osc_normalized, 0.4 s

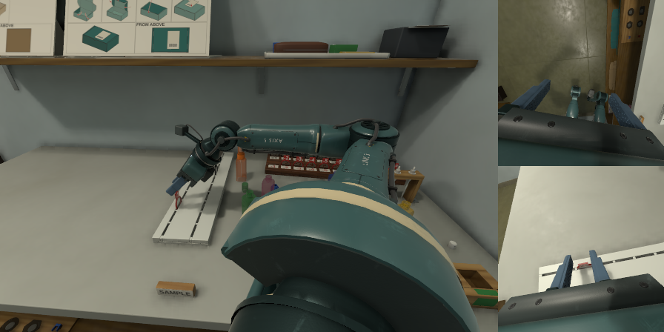R 434 -440 82, 67 23 -71, 33 -94 0, 32. L 520 169 247, 0 0 -100, 0 -100 0, 110. Base. Head -67 29. Camera 65 -83 407, 34 -80 -49, -92 -39 0

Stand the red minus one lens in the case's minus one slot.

[-0.003, 0.002, -0.027, 0.000, 0.000, 0.000, 0.41, 0.000, 0.000, 0.000, 0.000, 0.000, 0.000, -1.00, 0.000, 0.000, 0.000, 0.000, 0.000]
